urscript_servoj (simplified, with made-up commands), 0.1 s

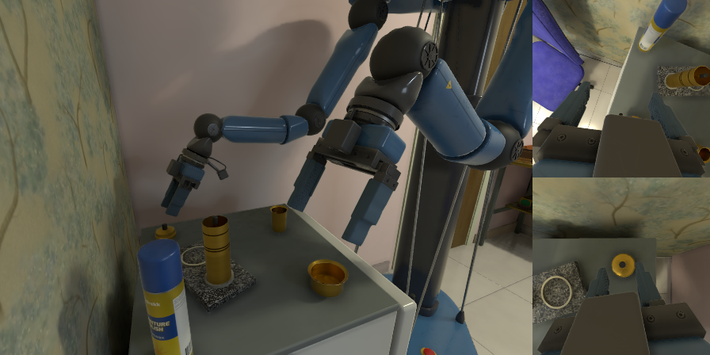R joints 10 28 68 2 -64 -5, 711 -319 80, 53 -6 -85, -10 -99 0, 43. L joints -10 23 100 -2 -91 3, 650 119 208, 52 -6 -85, -12 -99 0, 94. Torso joints 654. Base. Camera 897 313 361, -59 -74 -32, -78 62 -1
right: servoj([0.1752, 0.4858, 1.1865, 0.0409, -1.1168, -0.0788])
right: rq_move(139)
left: servoj([-0.1805, 0.3950, 1.7466, -0.0307, -1.5864, 0.0536])
left: rq_move(1)
set_torso([0.654])
set_base([0.000, 0.000, 0.0000])

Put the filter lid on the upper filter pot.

right: servoj([0.1737, 0.5436, 1.0178, 0.0423, -1.0054, -0.0823])
set_base([0.000, 0.000, -0.0001])
